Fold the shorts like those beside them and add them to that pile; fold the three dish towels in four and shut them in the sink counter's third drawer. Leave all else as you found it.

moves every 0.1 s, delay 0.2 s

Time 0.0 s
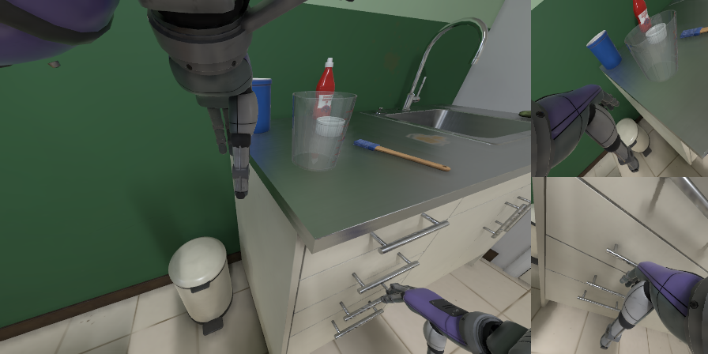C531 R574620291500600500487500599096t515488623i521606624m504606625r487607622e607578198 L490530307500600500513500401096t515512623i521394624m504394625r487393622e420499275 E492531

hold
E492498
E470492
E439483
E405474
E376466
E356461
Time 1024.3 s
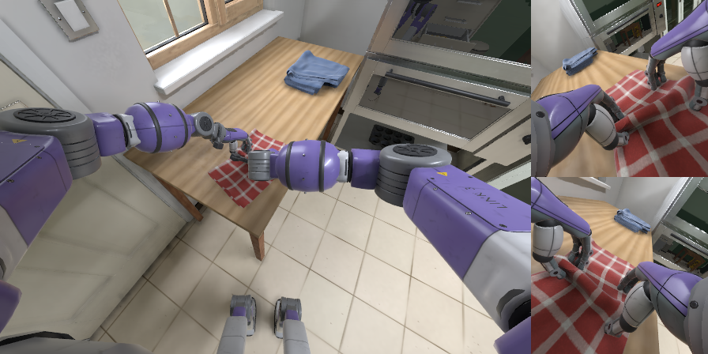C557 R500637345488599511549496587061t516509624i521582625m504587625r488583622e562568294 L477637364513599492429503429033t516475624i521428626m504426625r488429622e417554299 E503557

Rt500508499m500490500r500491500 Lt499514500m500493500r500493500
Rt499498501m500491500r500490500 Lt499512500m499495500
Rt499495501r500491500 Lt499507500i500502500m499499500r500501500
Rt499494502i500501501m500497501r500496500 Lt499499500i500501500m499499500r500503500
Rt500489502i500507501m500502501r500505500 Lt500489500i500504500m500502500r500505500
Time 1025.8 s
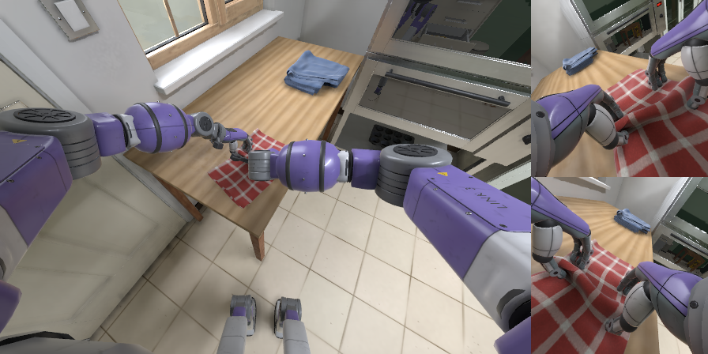C557 R500637345488599511549496587059t515508624i521581625m504583625r488582622e562568294 L477637364513599492429503429031t516472623i521428625m505423624r488427622e417554299 E503557

Rt501526496i500488498m500492499r500497500 Lt499514501i500494500r500492500
Rt501514498m500492500r500495500 Lt499514501m500497501
Rt500502500i500496500m500493500r500493500 Lt499514500m500497500
Rt499496502i500499501m499494501r499492500 Lt499512500
Rt499494502i500500501 Lt499508500i500501500m500499500r500502500
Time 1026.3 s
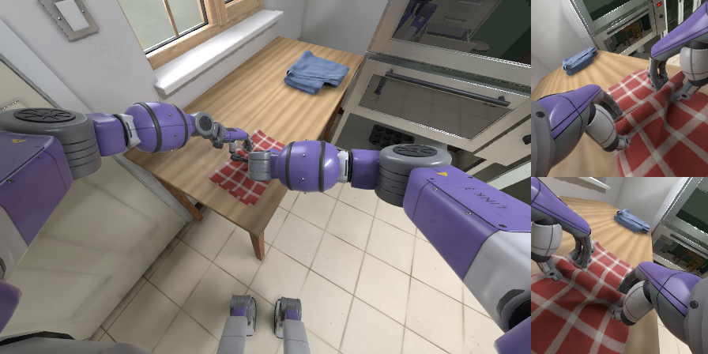C557 R500637346488599511549496587023t516535621i521568623m505576624r488574621e562568294 L477637364513599492429503429046t516482624i521421625m504421625r488420622e417554299 E503557

Rt499494502i500502501r500498500 Lt499501500r500503500
Rt499491501i500506500m500501500r500504500 Lt500492500i500503500m500502500r500506500
Rt500488501i500509501m500505501r500509500 Lt500485499i500506500m500503500
Rt500488501i500508501r500510500 Lt500481497i500508499m500505499
Rt500489501m500505501r500508500 Lt500485498r500502500
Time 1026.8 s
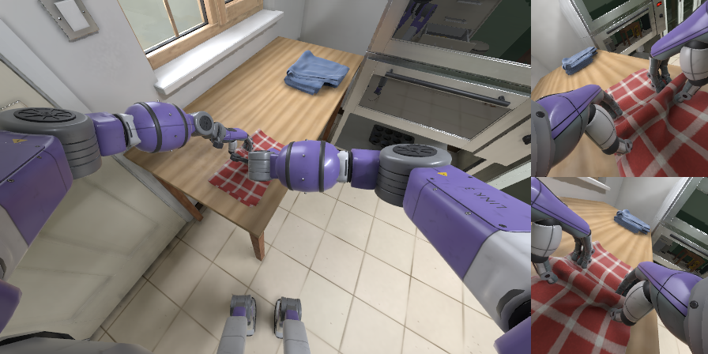C557 R500637346488599512549496587031t515526624i521571625m504573625r487570621e562568294 L477637364512599491429503429048t516485624i521422625m505420625r488423622e417554299 E503557

Rt499490501m500505501r500503500 Lt500494500m499505500r500504500
Rt499491501m499505501 Lt500502502r500505500
Rt498492500m499505501 Lt500504502i500500501r500505500
Lm500502501r500504500
Rt498497500i500499500 Lt499504501m500502501r500503500
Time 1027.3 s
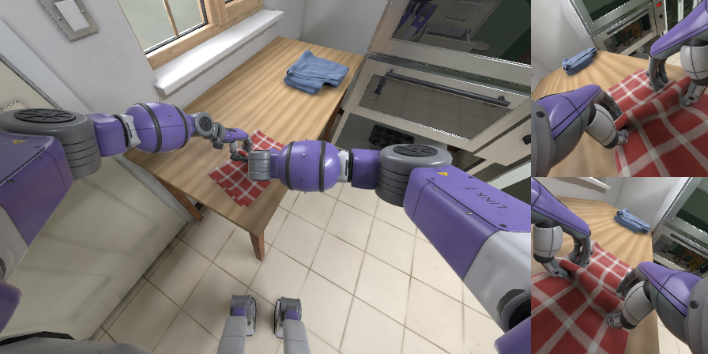C557 R500637345488599511549496587047t516516625i521578626m504578625r487579621e562568294 L477637364513599492429503429027t516469623i521429624m504426624r488428621e417554299 E503557

Rt499503500i500497499m499500500r500494500 Lt499505501r500501500
Rt500512499i500493499m500497500r500493500 Lt499508501i500497500m500499500r500497500
Rt501519497i500490498m500495499 Lt499511501i500495500m500497500r500493500
Rt501520496i500490498m500494499r500497500 Lt499511501r500493500
Rt500512498i500493499m500494500r500496500 Lt499512501
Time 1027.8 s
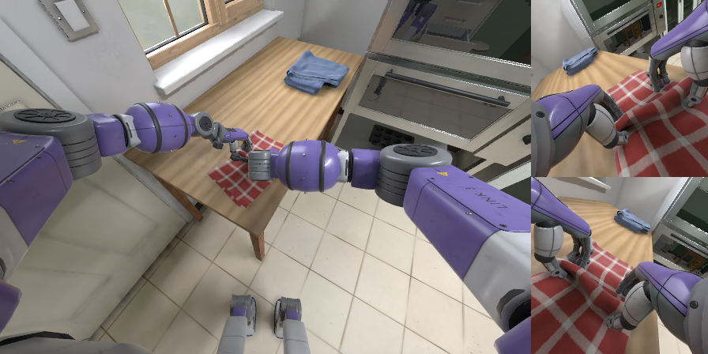C557 R500637345488599511549496587042t516519624i521573625m504578625r487573621e562568294 L477637364513599492429503429030t515472623i521428625m504426625r488429621e417554299 E503557

Rt500501500i500498500r500495500 Lt499511501m499498501
Rt499496502i500500501m500496501r500495500 Lt499511501m499498501
Rt499495502i500501501r500496500 Lt499508501
R500503499500500500500t500495502i500502501r500499500 Lt500504500i500501500m500501500r500501500
Rt500496501i500503501r500501500 L498505499t500497500r500505500
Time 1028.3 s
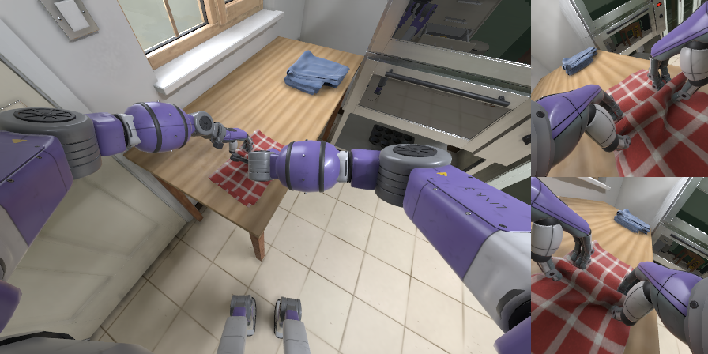C557 R500637346488599512549496587024t515530623i521565624m505572625r488567621e562568294 L477637364513599491429503429042t515481624i521424625m504424625r488424621e417554299 E503557

Rt500493501i500506501m499500501r500506500 Lt501488498i500506499m500503499
Rt499495501i500503501m499498501r500504500 Lt501478496i500511498m500506499r500504500
R500504499t499494501i500502500m499499500r500503500 Lt502471492i500515497m500508498r500502500
Rt499497501i500499500m500499500 Lt502478493i500513498m500509499r500504500
Rt500498501m500497500r500499500 L499504499500500500500i500509498m500509499r500505500
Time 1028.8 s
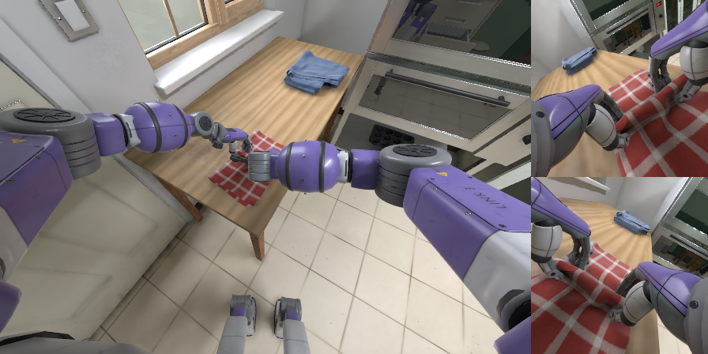C557 R500637346488599512549495587031t515526624i521570626m504572625r488571621e562568294 L477637364513599492429503429021t516466622i521433624m505427624r488428621e417554299 E503557

Rt500499500i500499500m500499500r500500501 Lt500498501i500504500r500507500
Rt499500500i500498500r500496500 Lt499501502i500503500m500504500r500506500
R500504499500500499500t500508498i500494498m500498499r500494500 Lt499504502i500502500r500505500
Rt501518495i500489497m500495499 L497504500500499500500t499504502r500505500
Rt503527491i500485496m500492498 Lt499506503i500500501m499502501
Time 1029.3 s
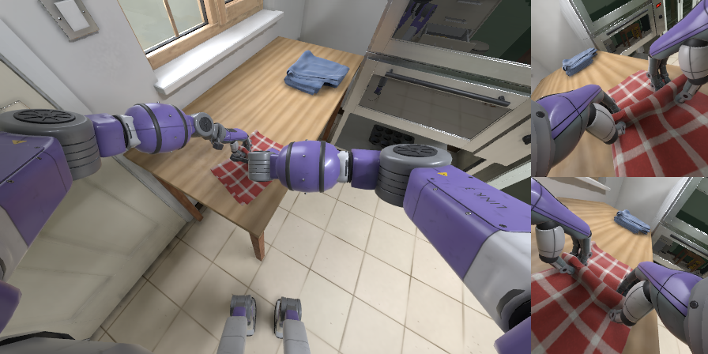C557 R500637345488599512549495587027t515527624i521567625m504571625r488568622e561568294 L477637364513599492429504430004t517456620i521440624m505435624r488436621e417554299 E503557

Rt502522491i500488496m500493498r500498500 Lt499502501i500501500
R501503499t502515494i500491497m500493498r500497500 L498504499499500500500t499499500m499502500r500502500
Rt501514494i499490497m500495499r500496500 Lt500493498i500504499m500504500r500502500
Rt501514494r500495500
R501503500500501500500t501515493i499488496m500496499r500495500 Lt501487495i499508498m500505499r500502500
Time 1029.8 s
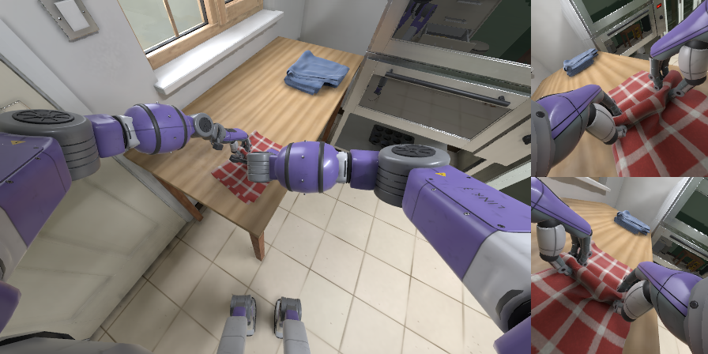C557 R500637345489599512549494587002t517543620i521559623m504562623r488564622e561568294 L477637364514599493429505430005t516459622i521441624m504437624r488440621e417554298 E503557

Rt502516493i500487496m500496499r500495498 Lt502485493i499510496m500506498r500502500
Rt502517493r500495498 L497504499500500500500t502482492i499512496m500507498r500503500
R501503499500500500500m500496499 Lt502482491i500513495
Rt502518492i499486495m500495499 Lt502481491m500505498
Rm500494499 Li499514495m500506498r500503500
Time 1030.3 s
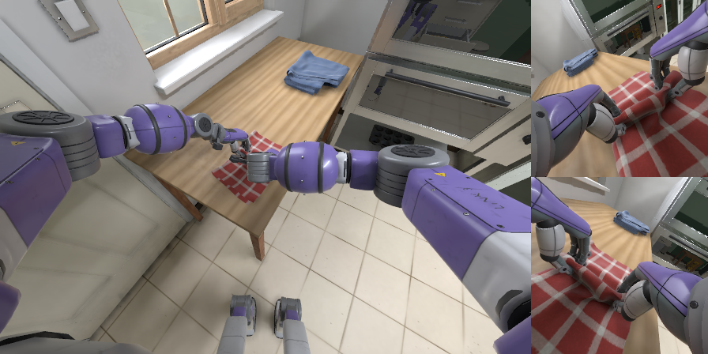C557 R500637345489599513549494587002t517543621i521558624m504561623r488559620e561568294 L477637364514599493429505430001t516457621i521441624m504441624r488441622e416555298 E503557

Rt501519491i499485494r500499500
Rt502519491 Lt502480491r500504498
Rm500494498 Li500515495r500505498
Ri500484494r500499500 Lm501506498
L498504500r500502499
Lt501479490i499516494m500507498r500502499
